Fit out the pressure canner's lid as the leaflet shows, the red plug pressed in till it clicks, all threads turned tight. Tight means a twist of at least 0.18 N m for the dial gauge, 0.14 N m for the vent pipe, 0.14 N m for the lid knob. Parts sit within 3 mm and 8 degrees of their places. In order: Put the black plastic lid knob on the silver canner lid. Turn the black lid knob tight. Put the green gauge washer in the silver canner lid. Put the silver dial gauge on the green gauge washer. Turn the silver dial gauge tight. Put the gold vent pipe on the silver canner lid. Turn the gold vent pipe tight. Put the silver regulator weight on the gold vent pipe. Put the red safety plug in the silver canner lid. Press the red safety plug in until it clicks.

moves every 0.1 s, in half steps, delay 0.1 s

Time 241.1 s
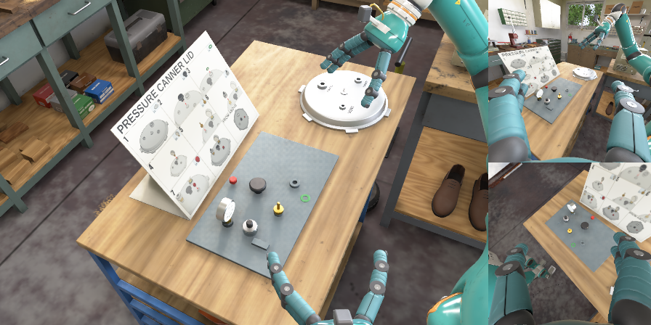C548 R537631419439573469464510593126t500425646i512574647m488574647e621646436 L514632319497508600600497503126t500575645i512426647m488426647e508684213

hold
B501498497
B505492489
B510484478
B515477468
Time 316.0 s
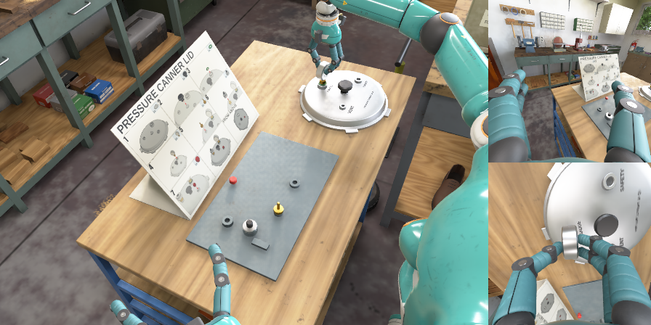C548 R539685509500600500568500426018t500483645i512518646m488518647e599637466 L460632313443508582582497557126t500575645i512426647m488426647e509690227

R499500498500618500500
R499500498500618500500i500493498
R498500499500620500500e499494498
R498500499502618499500
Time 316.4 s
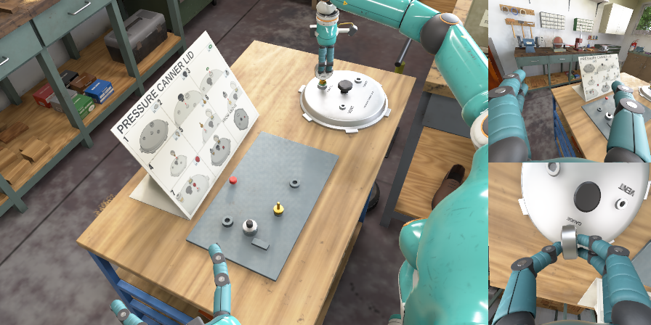C548 R539685509500600500496500400017t500483645i512517646m488517647e599637466 L460632313443508582582497557126t500575645i512426647m488426647e509690227

R498500499502618499500
R498500499501618502500
R497500497501618502500
R497500497502610499500
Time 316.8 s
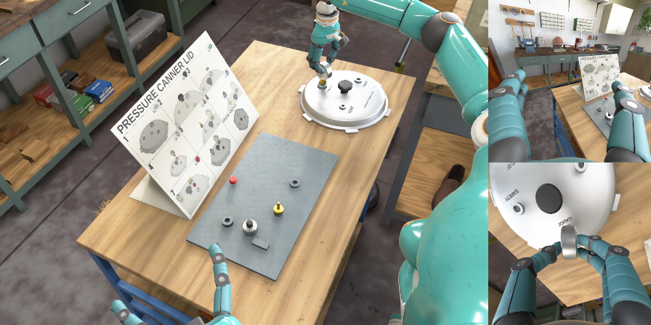C548 R539685510501600500420501440017t500483645i512517646m488517646e599637466 L461632313443508582582497557126t500575645i512426647m488426647e509690227

R497500497500568500500
hold
hold
R497500497500500500500
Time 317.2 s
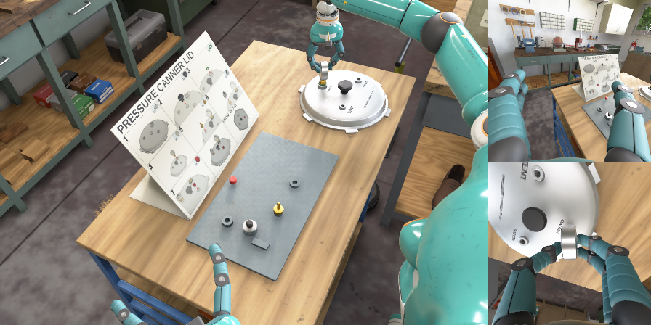C548 R540685510500600500400500501017t500483645i512517646m488517646e599637466 L461632313443508582582497557126t500575645i512426647m488426647e509690227

hold
hold
R500500500500500500500
hold
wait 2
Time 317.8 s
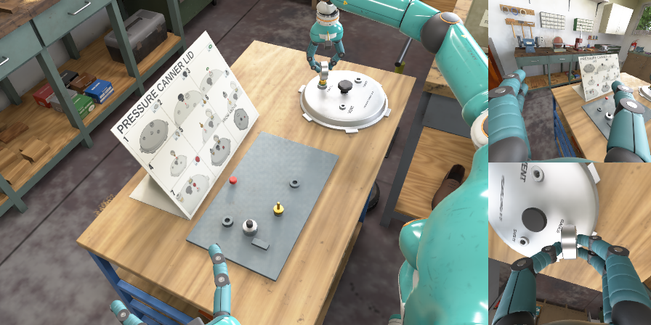C548 R540685510500600500400500502017t500483645i512517646m488517646e599637466 L460632313443508582582497557126t500575645i512426647m488426647e509690227

R500500500
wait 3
Rm500490497
R498500499t500507498i500497499m500495499
R495498497500498500500t500499500i500501500m500501500
R495490497500496500500t500498500i500502500m500501500
R497482497500492500500t500498500i500503500m500503500
R498478499500474500500t500497499i500504500m500504500
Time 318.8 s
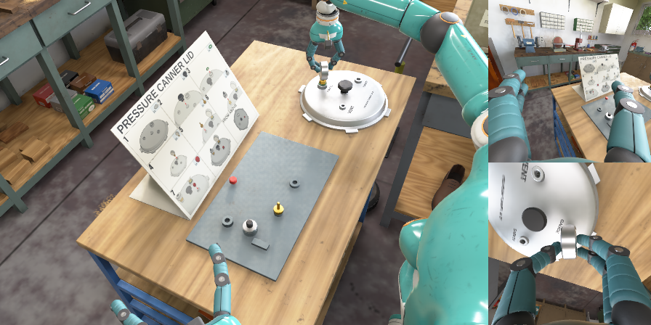C548 R539685510500600500400500501020t500481646i512518646m488518647e599637466 L461632313443508582582497557126t500575645i512426647m488426647e509690227

R500478500500450500500t500496499i500504500m500506500
R500484500498420501500t500495499i500504500
R500494500498396501500t500497500
R500500500498386501500
